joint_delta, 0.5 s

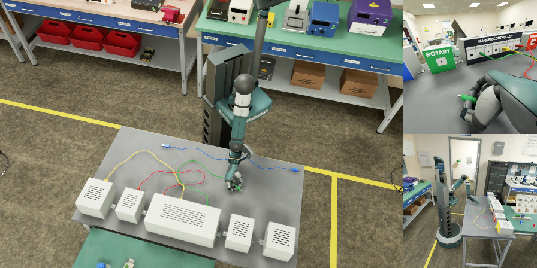R joints 39 32 137 -45 62, 477 -289 853, 72 10 -69, 11 -99 -3, 1, tips 18 34 106, 19 57 107, 7 45 63. Torso joints 581. Base. Camera 1067 -870 2369, -53 31 -79, 51 86 0

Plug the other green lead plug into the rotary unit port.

R488446411718663499t501507497i502492497m500501499 B500500500
